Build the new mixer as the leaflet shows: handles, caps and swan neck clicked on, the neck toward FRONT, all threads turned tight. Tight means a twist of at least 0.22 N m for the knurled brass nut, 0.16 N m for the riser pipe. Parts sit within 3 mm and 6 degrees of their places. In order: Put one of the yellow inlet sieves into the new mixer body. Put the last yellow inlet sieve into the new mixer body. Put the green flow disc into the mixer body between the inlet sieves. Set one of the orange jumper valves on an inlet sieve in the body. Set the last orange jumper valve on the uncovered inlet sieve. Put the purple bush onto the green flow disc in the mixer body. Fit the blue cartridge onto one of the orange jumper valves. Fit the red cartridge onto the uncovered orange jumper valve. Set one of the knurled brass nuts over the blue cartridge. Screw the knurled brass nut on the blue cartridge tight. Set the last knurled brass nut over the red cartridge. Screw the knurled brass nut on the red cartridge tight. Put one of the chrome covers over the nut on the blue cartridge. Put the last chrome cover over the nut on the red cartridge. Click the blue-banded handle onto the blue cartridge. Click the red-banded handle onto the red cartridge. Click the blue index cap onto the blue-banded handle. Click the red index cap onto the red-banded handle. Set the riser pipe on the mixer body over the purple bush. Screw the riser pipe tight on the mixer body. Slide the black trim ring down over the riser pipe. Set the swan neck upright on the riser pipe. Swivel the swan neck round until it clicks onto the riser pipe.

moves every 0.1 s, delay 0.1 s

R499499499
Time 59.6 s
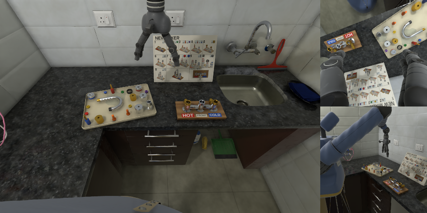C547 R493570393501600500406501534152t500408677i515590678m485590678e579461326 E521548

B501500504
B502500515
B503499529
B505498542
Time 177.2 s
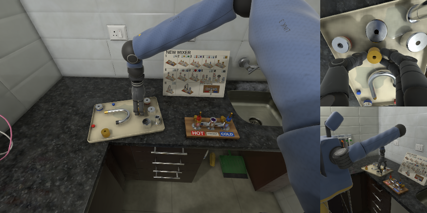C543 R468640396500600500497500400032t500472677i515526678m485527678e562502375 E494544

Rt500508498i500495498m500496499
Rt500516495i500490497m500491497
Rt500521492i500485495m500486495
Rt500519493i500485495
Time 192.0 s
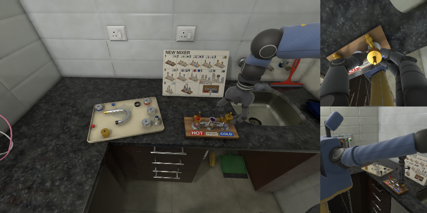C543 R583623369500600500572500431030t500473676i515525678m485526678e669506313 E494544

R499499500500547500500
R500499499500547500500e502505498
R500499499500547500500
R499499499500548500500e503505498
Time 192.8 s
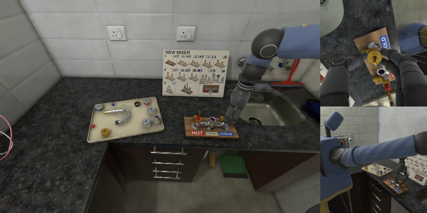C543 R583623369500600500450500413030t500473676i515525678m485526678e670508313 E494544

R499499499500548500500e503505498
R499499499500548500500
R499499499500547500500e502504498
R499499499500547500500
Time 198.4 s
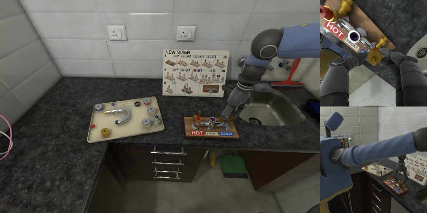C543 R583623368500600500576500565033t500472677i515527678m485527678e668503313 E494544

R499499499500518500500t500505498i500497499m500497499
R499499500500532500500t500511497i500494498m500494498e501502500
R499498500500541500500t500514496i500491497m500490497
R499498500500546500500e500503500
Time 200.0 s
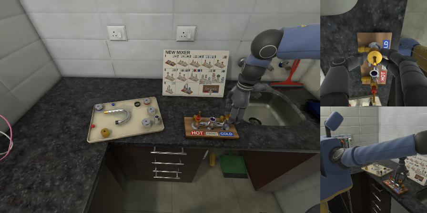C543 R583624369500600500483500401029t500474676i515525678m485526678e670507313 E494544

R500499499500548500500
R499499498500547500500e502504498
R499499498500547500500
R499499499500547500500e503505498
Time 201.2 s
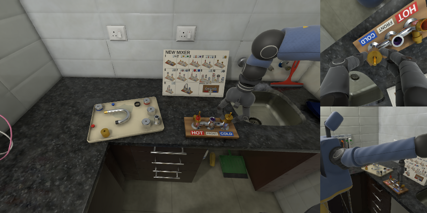C543 R583624368500600499432500573029t500474676i515525678m485526678e671511313 E494544

R498499499500547500500
R498499499501547500500e502504498
R498500499500543500500
R499499500500537500500
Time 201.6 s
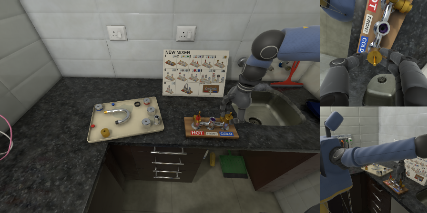C543 R583624368500600500493500600029t500474676i515525678m485526678e671511313 E494544

R499499500500523500500
R499499499500509500500
hold
hold
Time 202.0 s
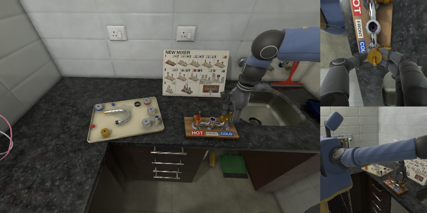C543 R583624367500600500515500599029t500474676i515525678m485526678e671512313 E494544

R499499499500499499500t500507498i500494498m500494498
R499499499500498499500t500501500i500499500m500499500
R499499499501496500500t500499500i500501500m500501500
R499499499501493500500t500498500i500503500m500503500e502500497
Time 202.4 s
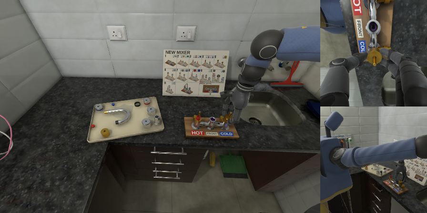C543 R583624367500600500511500599031t500473677i515526678m485526678e671512313 E494544

R500499499500483500500t500497500i500504500m500504500
R500499499500471500500t500495500i500505500m500505500
R500499499500461500500t500495500m500503500e502501497
R500498499500455500500t500497500i500502500
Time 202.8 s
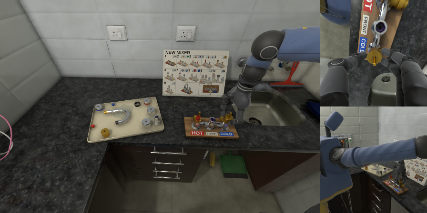C543 R583624367500600500472500596041t500468677i515531678m485531678e671511313 E494544

R500498499500452499500e502500498
R500499499500452499500
R499498500500452500500e501499498
R499498500500452500500
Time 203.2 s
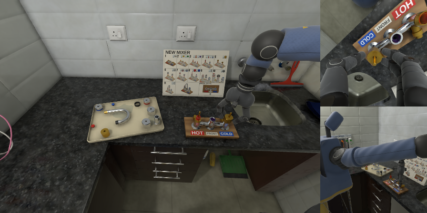C543 R584624368500600500416500554042t500467677i515532678m485531678e671510313 E494544

R500498500500452500500e501499498
R499499500500451500500
R499498500501452500500e501501498
R499499500501452500500
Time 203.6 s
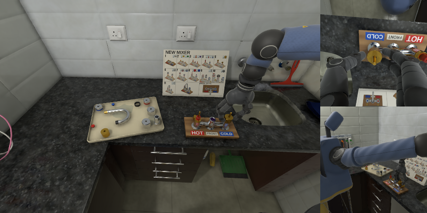C543 R584624368500600500401500484042t500467677i515532678m485531678e671509313 E494544

R499498500500452500500e500499499
R498499499500452500500
R498498500500452500500e500499500
R498499499501452499500
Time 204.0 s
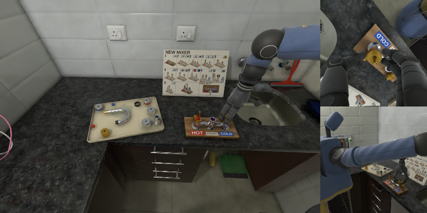C543 R583624368500600500430499429042t500467677i515532678m485531678e670509313 E494544

R498498499501452500500e499498499
R498499499500452500500
R499498499500452500500
R498498499500452500500e501500499
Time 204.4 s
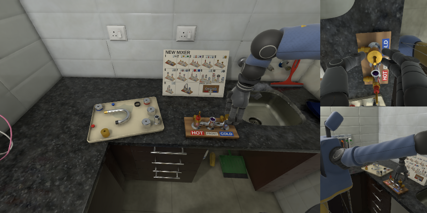C543 R583624369500600500504500400042t500467677i515532678m485531678e670508313 E494544

R498499499500452500500
R498498499501452500500e499498499
R498498498501452500500
R498498498501452500500
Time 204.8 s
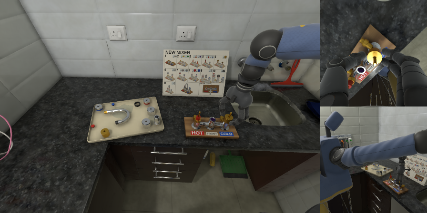C543 R583624369500600500569500428042t500467677i515532678m485531678e669506313 E494544

R499499498500452500500e500500499
R499499498500451500500
R499498498500452500500e499498499
R499499498500452500500
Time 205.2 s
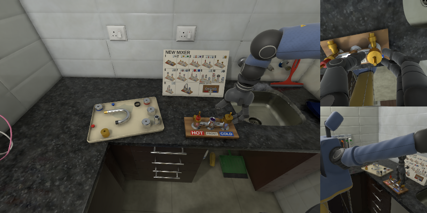C543 R583624368500600500600500492042t500467677i515532678m485531678e668505313 E494544

R499498498501452500500
R500499498501452500500e502501497
R500498498500455500500t500506500i500495500m500495500
R499498499500460499500
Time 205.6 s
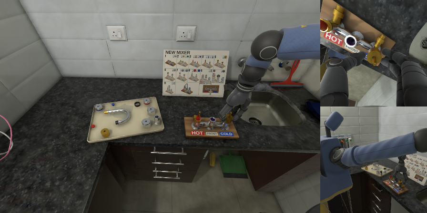C543 R583624368500600500585500552042t500467677i515531678m485531678e669505313 E494544

R499499498500469500500t500506500i500495500
R499499499500483500500t500502500i500495500m500495500e502500497
R500498499500500500500t500500499i500495500m500500501
R499498499500518500500t500505498i500498499m500498499
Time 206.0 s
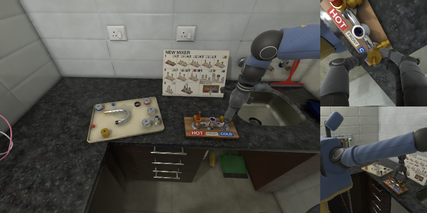C543 R583624368500600500562500578032t500471677i515526678m485526678e668503313 E494544

R498499499500533500500t500513496i500494498m500493498
R499499499500542500500t500516495i500491496m500489496e500502500
R499499500500546500500t500516494i500489496m500488496
R499499500500548500500t500518494i500488496m500487496
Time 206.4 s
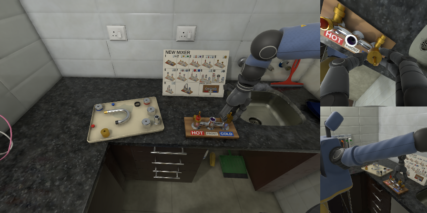C543 R583624368500600500595500532029t500474676i515525678m485526678e668504313 E494544

R499498500500549500500t500519493i500487495m500486495e503506499
R499498500500549500500
R499499500500548499500i500487496e502503500
R500499500500548500500
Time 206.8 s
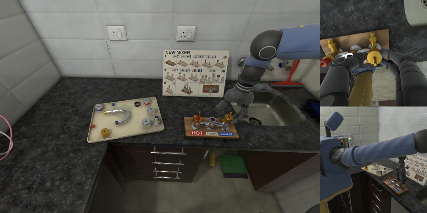C543 R582624368500600500595500469028t500474676i515525677m485526678e669506313 E494544

R500498499500549500500e502504498
R500499499500549500500
R500499499500549500500e501504499
R500499499500549500500
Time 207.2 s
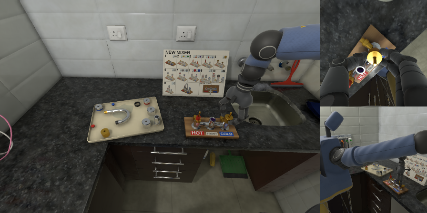C543 R583624369500600500550500413028t500474676i515525677m485526677e669507313 E494544

R500499499500549500500
R500499499500548500500e502505499
R500499499500549500500
R499499499500549500500e501503499
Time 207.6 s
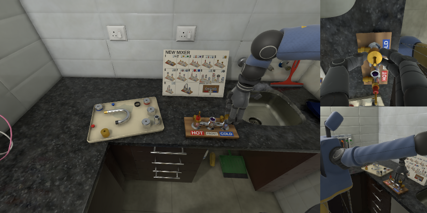C543 R583625369500600500470500405028t500475676i515525678m485526677e670508313 E494544

R499499498500549500500
R499499498500549500500
R499499499500548500500e502505499
R499499499500548500500
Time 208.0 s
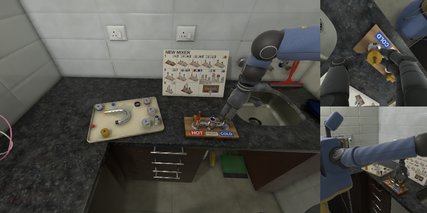C543 R584624368500600500419500442028t500475676i515525678m485526677e670509313 E494544

R499500499500547500500e503504498
R499500499500547500500
R498500499500547500500e502504499
R498500499500548500500
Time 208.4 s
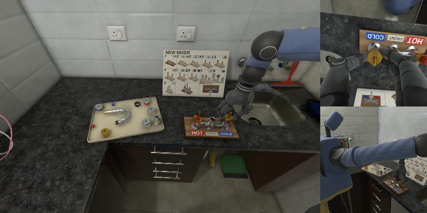C543 R584625368500600500401500515028t500474676i515525677m485526677e671510313 E494544

R498500499500548500500e503504498
R499499501501545500500t500518494i500490497m500482495
R500499502501539500500i500494498
R501499500500526500500m500477493e501502498
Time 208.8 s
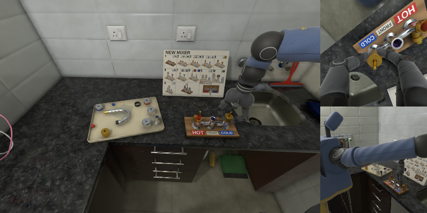C543 R583625367500600500430500571024t500477675i515517676m485530678e671512313 E494544

hold
hold
Rt500514496m500478494
Rt500506498i500499500m500491498
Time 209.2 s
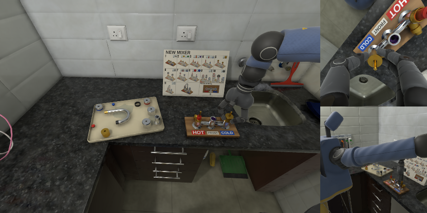C543 R583625367500600500436500577024t500477675i515517676m485531678e671511313 E494544

Rt500499500i500501500m500501500
R501499501t500498500i500502500m500501500
R501499501t500497500i500503500m500502500
Rt500496500i500504500m500503500
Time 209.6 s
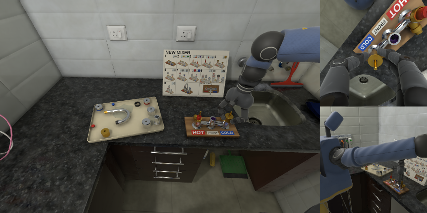C543 R583625368500600500436500577028t500475676i515519676m485533679e671511313 E494544

Rt500493500i500510501m500504499
Ri500512501m500502499
Ri500513502m500499500
Rt500498500i500507501m500496500
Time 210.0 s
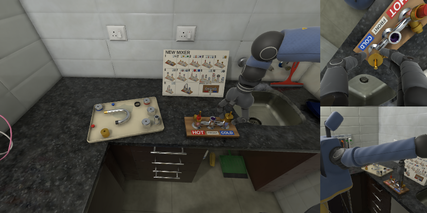C543 R583625368500600500437500578043t500468676i515531677m485536678e671511313 E494544

Rt500499501i500501501m500496500
R499494499m500497500
R499488499m500498500
R499477498m500498500
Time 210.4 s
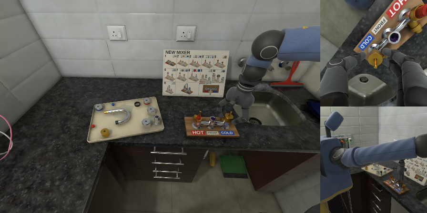C543 R583623368500600500437500577043t500467677i515532678m485533678e671510312 E494544

R498467498t500498500i500501500m500499500
R491466496500499500500m500500499e497486496
R482471493500497500500m500501500
R469483489500494500500
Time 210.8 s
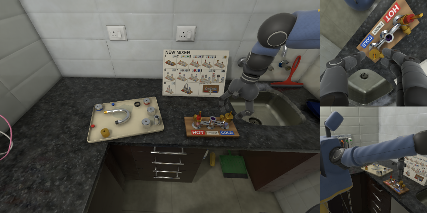C543 R580610366500600501435499576044t500466677i515533678m485532678e670504311 E494544

R458495484499492500500
R448503481499490500500e472482531
R441506478500489500500e465480536
R438506476500488500500e460482540
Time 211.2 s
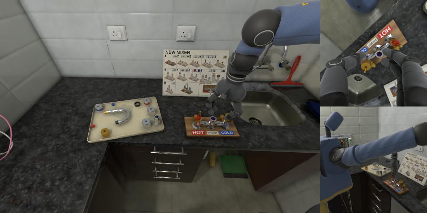C543 R559610358501600500425500566045t500465677i515533678m485533678e656495324 E494544

R438506477500488501500e456484540
R437506480499488501500e452487542
R436506483499488501500e444490543
R435507489500488501500e442492541
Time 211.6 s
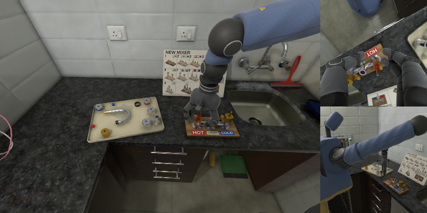C543 R534613350502600500414501552045t500465677i515533678m485533678e631487344 E494544

R434507494500488502500e440494537
R434506499500488502500
R434506502500488501500
R434507505500488501500e438504528
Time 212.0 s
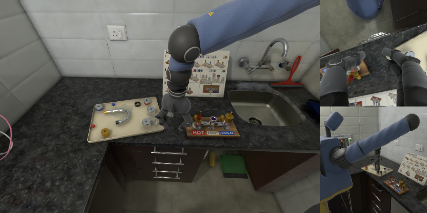C543 R510616348501600500407501538045t500465677i515533678m485533678e609484356 E494544

R434507506500488501500e439505524
R434506507500488502500e440505519
R435506507500488501500e441506516
R435506507500488501500e441508513
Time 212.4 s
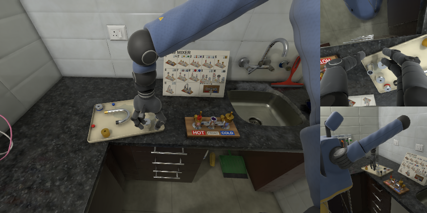C543 R482619351501600500402501521045t500465677i515533678m485533678e580485365 E494544

R435507506500488501500e441509510
R434506507501488501500e441509507
R435507507501488501500e442510504
R438507506501489501500e445510501
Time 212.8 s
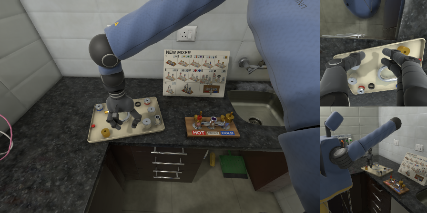C543 R454622353501600499400501503045t500465677i515533678m485533678e552487369 E494544

R441506506501489502500e449508498
R450508505501491502500
R463511504501493501500
R478513503
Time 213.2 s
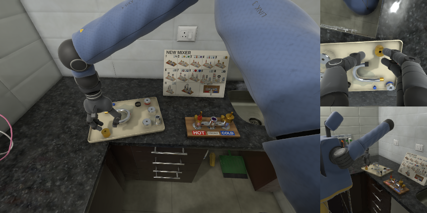C543 R432626356501600499401501488045t500465677i515533678m485533678e530491368 E494544

R490513501501498501500
R498510500
R500506499
hold
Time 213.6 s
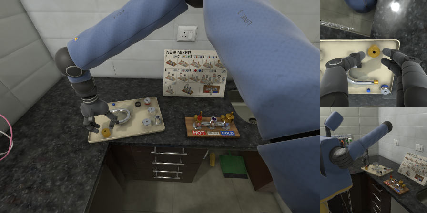C543 R428632356500600500401500485045t500465677i515533678m485533678e523495368 E494544

hold
hold
hold
hold
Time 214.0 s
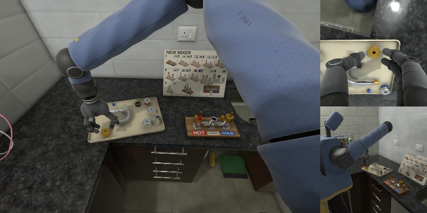C543 R428632356500600500401500485045t500465677i515533678m485533678e523496369 E494544

hold
R500500499
hold
hold
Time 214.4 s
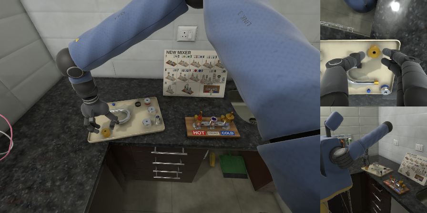C543 R428632356500600500401500485045t500465677i515533678m485533678e523496369 E494544

hold
hold
hold
hold
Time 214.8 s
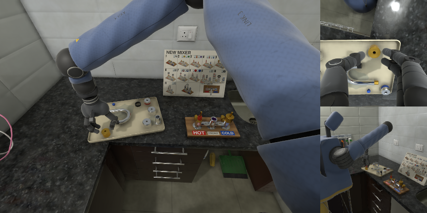C543 R428632356500600500401500485045t500465677i515533678m485533678e523496369 E494544

R499502499
R499507498
R499513498e496509502
R499516499e495509502
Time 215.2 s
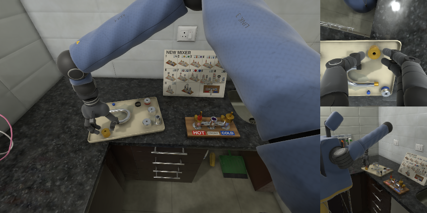C543 R428634356500600500401500485045t500465677i515533678m485533678e523497369 E494544

R500513499
R500508499
hold
R499500499
